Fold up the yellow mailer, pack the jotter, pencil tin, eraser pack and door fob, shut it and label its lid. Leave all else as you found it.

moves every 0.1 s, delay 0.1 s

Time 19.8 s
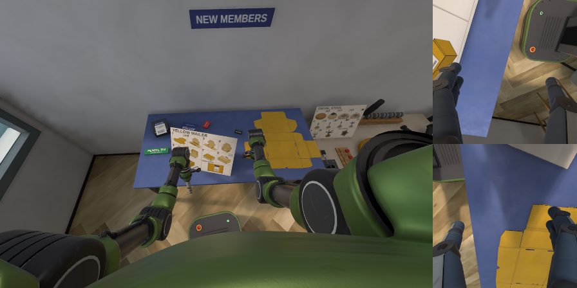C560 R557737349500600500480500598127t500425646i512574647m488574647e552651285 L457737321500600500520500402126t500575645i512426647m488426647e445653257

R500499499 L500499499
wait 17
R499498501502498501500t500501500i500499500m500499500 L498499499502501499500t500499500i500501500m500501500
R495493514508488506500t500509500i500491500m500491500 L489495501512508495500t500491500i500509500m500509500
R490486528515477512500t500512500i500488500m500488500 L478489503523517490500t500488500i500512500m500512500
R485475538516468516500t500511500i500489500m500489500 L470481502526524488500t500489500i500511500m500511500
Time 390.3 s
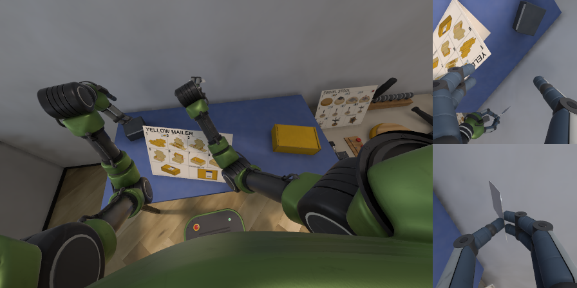C560 R477626407503521598500402521000t500492645i512505646m488505646e521641297 L407614354509591539441473576092t500555646i512446647m488446647e427643279

B496434443
B496436445
B496440448
B497446453
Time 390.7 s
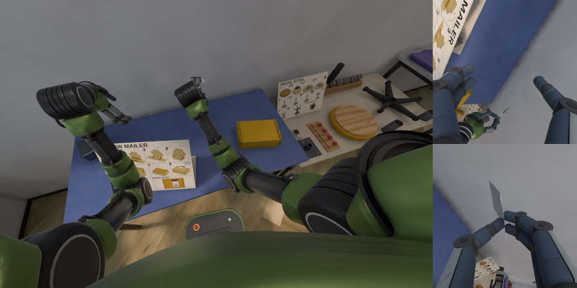C561 R477626407503521598500402521000t500492645i512505646m488505646e520641296 L406613354508592539441473576092t500555646i512446647m488446647e426643279

B498453460
B499462467
B499471475
B499481484
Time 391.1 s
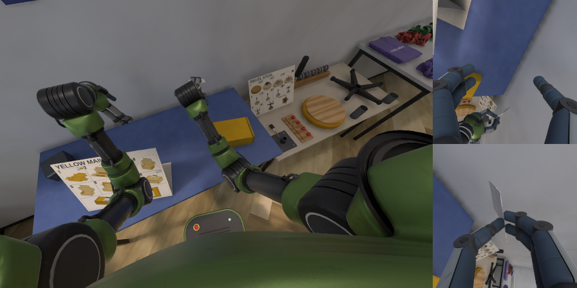C560 R476626407503521598501402521000t500492645i512505646m488505646e517641297 L406613354508592539441472576092t500555646i512446647m488446647e423643278

B500491493
hold
hold
hold
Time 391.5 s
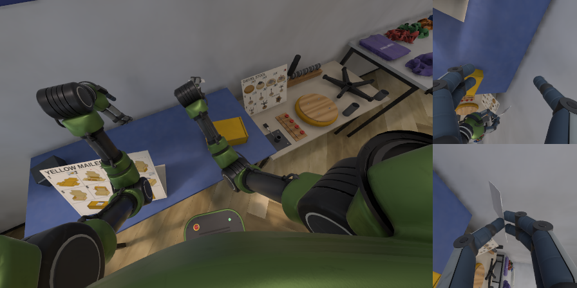C560 R477626407503521598500402521000t500492645i512505646m488505646e521641297 L406614354509591539441473576092t500555646i512446647m488446647e427643280

hold
hold
hold
hold
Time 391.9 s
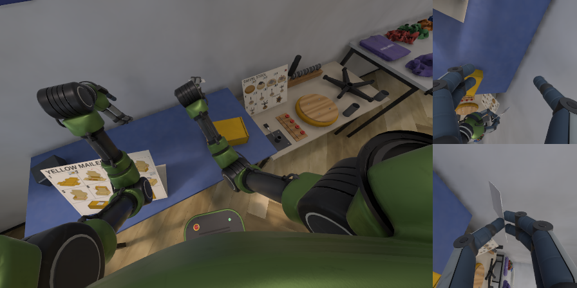C560 R477626407503521598500402521000t500492645i512505646m488505646e521641297 L406613354509591539441473576092t500555646i512446647m488446647e427643280

hold
R516517488
R532535478 L504501501500499498500
R544549470500500499500 L523511508497497489500
